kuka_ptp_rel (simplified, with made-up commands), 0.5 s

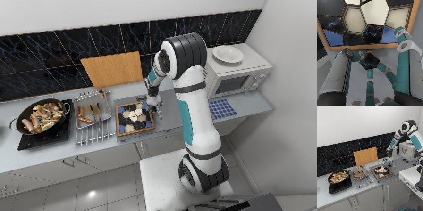R joints -9 35 112 -1 33 67, 544 72 127, 0 -1 -100, 54 -84 1, 42, tips 0 -29 147, 90 -29 145, 17 23 146, -17 24 147, -100 -32 140. Torso joints 861. Base. Camera 14 170 898, 57 -14 -81, -24 -97 0

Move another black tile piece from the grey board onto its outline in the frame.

PTP_REL {A1 -10.97, A2 1.37, A3 0.45, A4 0.03, A5 -2.04, A6 31.70}
GRIP(26.8)
